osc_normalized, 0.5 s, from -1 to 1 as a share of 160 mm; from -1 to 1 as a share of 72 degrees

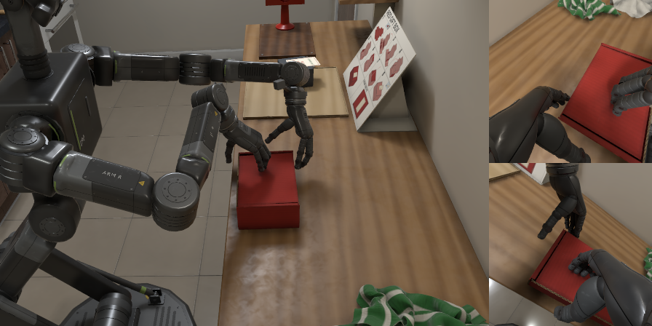R 471 41 957, -15 11 -98, 99 -2 -15, 70, tips 15 4 124, 21 89 125, 5 89 125, -12 90 122, -28 92 108. L 579 102 936, -55 -14 -83, -68 64 34, 96, tips 15 11 123, 21 -106 124, 4 -106 125, -12 -106 122, -27 -103 103. Base. Camera 504 -1074 1746, -3 81 -58, 100 -1 -5

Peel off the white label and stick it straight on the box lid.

[0.010, -0.482, 0.292, 0.013, -0.100, 0.033, -0.47, 0.000, 0.000, 0.000, 0.000, 0.000, 0.000, -0.002, -0.010, -0.008, 0.000, 0.000, 0.000, 0.000, 0.000, 0.000, -0.010, 0.359, 0.418, 0.004, -0.073, 0.044, -0.23, 0.001, -0.120, -0.002, -0.001, 0.112, 0.001, -0.003, 0.127, 0.000, 0.000, 0.131, 0.000, 0.001, 0.105, 0.024, 0.000, 0.000, 0.000]
